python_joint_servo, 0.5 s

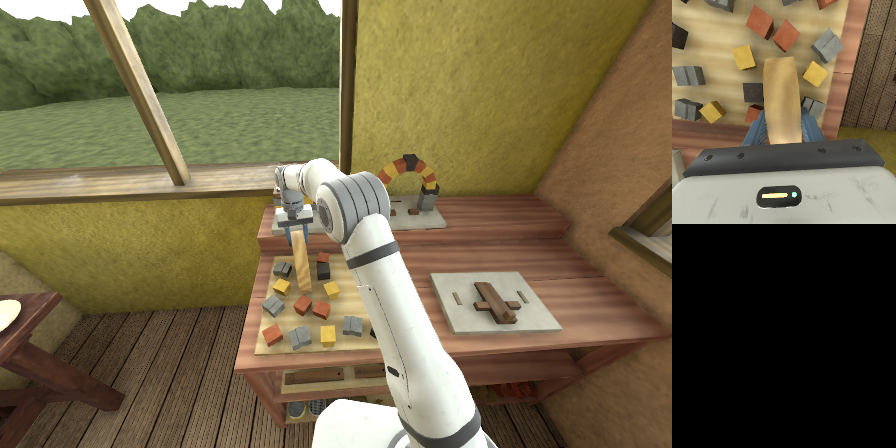R joints -35 45 69 2 76 13, 570 367 200, -16 -6 -99, -36 93 0, 43. Torso joints 531. Base. Head 8 39. Camera 10 162 753, 77 10 -64, 13 -99 0
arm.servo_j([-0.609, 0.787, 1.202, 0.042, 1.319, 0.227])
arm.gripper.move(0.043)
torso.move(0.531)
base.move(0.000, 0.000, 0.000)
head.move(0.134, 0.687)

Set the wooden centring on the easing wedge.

arm.servo_j([-0.527, 0.619, 1.293, 0.004, 1.382, -0.013])
arm.gripper.move(0.033)
